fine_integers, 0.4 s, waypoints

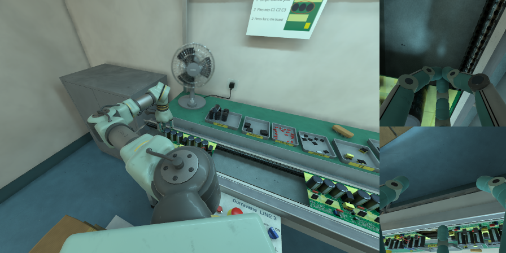R 472 -25 127, 32 22 -92, -13 97 19, 100, tips 0 -58 147, 50 29 147, -50 29 147. L -53 733 76, 0 0 -100, -25 97 0, 0, tips 0 7 147, 6 -4 148, -7 -4 147. Base. Head 84 38. Camera 11 109 607, 9 77 -63, 99 -10 1
47171,-2455,12655,-1335,27863,2924,10031,0,-5827,14660,5029,2930,14670,-5009,2923,14709,-5294,73266,7587,3907,-31140,-56,0,0,665,14724,582,-440,14770,-711,-439,14723,0,0,0,14660,6632

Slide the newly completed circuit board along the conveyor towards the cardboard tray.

47198,-2432,12651,-1339,27866,2931,10050,0,-5845,14659,5062,2840,14672,-5026,2943,14709,-4262,72636,7573,3907,-31136,-51,29,0,190,14484,-23,-139,14452,-214,-135,14459,-9,2,1,14644,6635
